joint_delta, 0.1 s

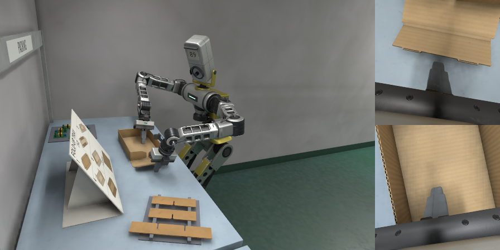R joints 103 18 -116 101 91 -40 -6, 448 44 18, 19 42 -89, 98 -7 18, 0. L joints 93 65 -102 85 110 -67 -82, 496 336 18, 14 -35 -93, -98 8 -18, 0. Torso joints 299. Base. Camera 901 1179 615, -51 -78 -36, -85 52 9

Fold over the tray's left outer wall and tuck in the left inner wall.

R484490492485495507497501 L496494503499506502504500 T499 B500500500
